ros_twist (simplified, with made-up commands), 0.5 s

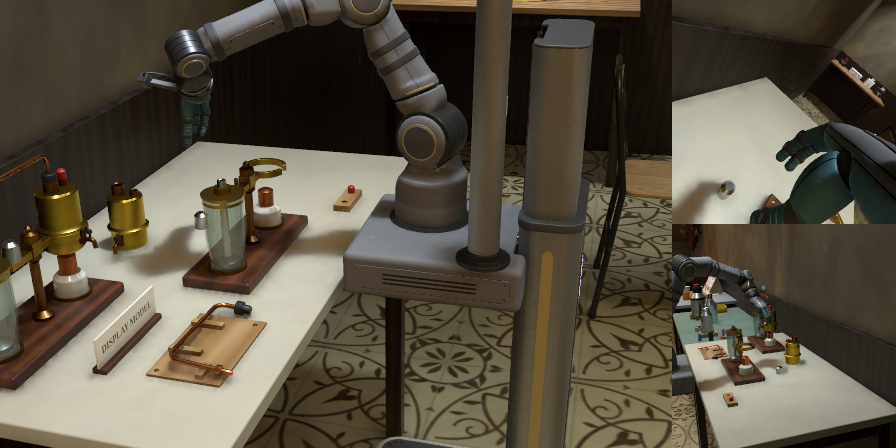R 509 36 220, 16 -1 -99, 11 -99 3, 50, tips 12 8 105, 20 71 105, 5 70 105. Base. Camera -231 1491 733, 28 -87 -40, -96 -29 -3

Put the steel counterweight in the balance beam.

twist: {linear: {x: 0.103, y: -0.042, z: -0.030}, angular: {x: 0.08, y: -0.15, z: 0.67}}
gripper: {position: 0.050}
thumb: {thumb_x: 0.000, thumb_y: 0.000, thumb_z: 0.000}
index: {index_x: 0.000, index_y: 0.000, index_z: 0.000}
middle: {middle_x: 0.000, middle_y: 0.000, middle_z: 0.000}
cmd_vel: {linear: {x: 0.000, y: 0.000}, angular: {z: 0.000}}
